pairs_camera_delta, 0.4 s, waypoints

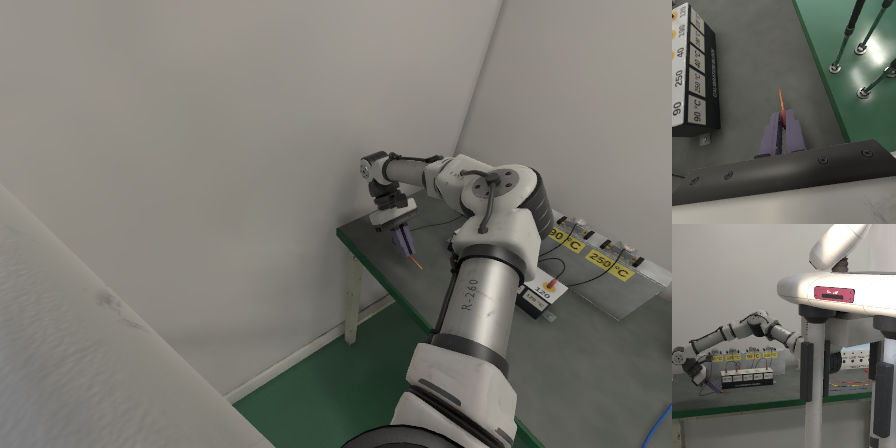R 181 67 704, 37 92 10, -87 38 -32, 7. Base. Camera 579, 0 -73 -69

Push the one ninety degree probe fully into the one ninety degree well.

position x=+47 y=-66 z=-41 rotation rx=+20.6 ry=+14.1 rz=+7.4 grip=-7 | base forward=+0 left=+0 turn_left=+0.0
